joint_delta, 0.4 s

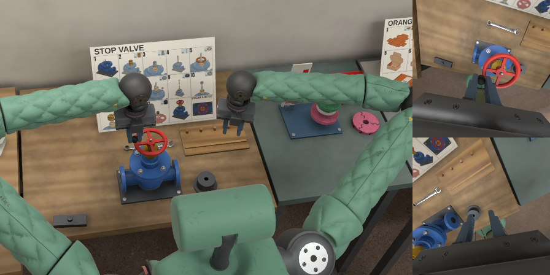R joints 123 58 -114 130 -75 82 90, 579 -239 992, 0 0 -100, -38 -93 0, 33. L joints 116 40 -98 126 -69 86 -101, 569 73 1058, 0 1 -100, -8 -100 -1, 16. Torso joints 554. Base. Camera -459 309 2437, 56 -25 -79, -29 -95 10

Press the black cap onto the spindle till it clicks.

R500499500500500500501500 L501443509466509492522484 B500500500
